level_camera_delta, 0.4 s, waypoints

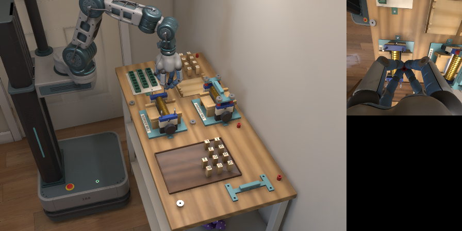R -21 971 1251, -1 100 1, 92 1 -40, 9, tips 0 -15 156, 15 0 156, 0 13 156, -13 0 156. Base. Camera 1141, 0 68 74, 100 0 0

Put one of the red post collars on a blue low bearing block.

R528499393499500500491t500510494i480500488m500480488r522500487 B500500500
